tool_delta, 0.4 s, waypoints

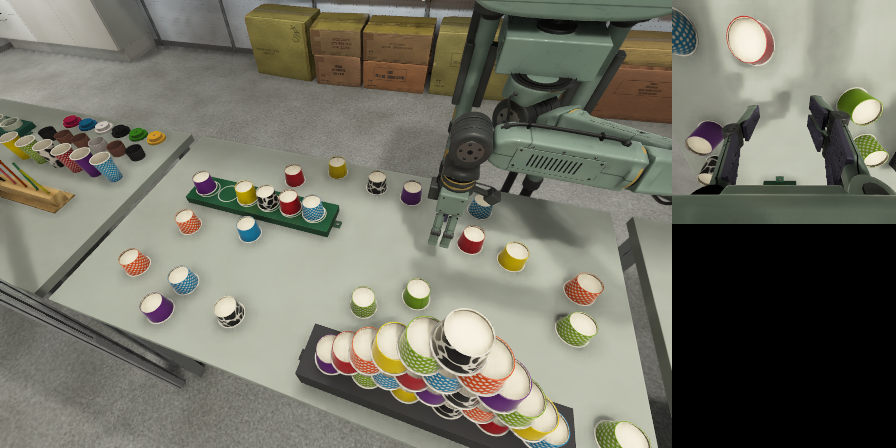R 203 599 448, -1 100 0, -33 -1 -94, 63. Base. Camera 1517, -5 78 62, 100 7 0

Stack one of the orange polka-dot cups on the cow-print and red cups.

R656507510500501500500 B500500500
